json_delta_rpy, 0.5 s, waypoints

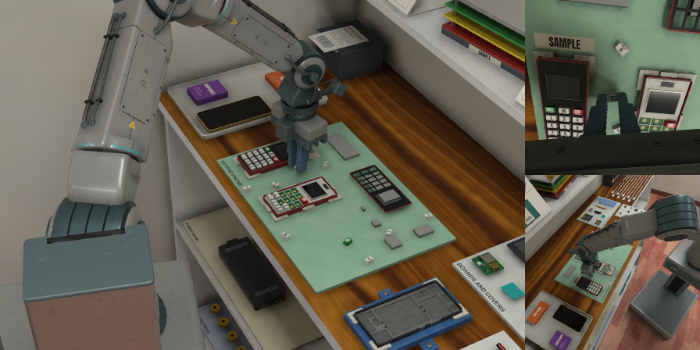R 462 -375 37, 0 0 -100, -89 -45 0, 13. Base. Camera -818 -54 1094, 76 -15 -64, -19 -98 0

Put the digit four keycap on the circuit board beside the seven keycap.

{"arm": {"position": {"x": -17.5, "y": 11.3, "z": 8.6}, "rotation": {"roll": 0.0, "pitch": 0.0, "yaw": 47.8}, "grip": 0.09}}
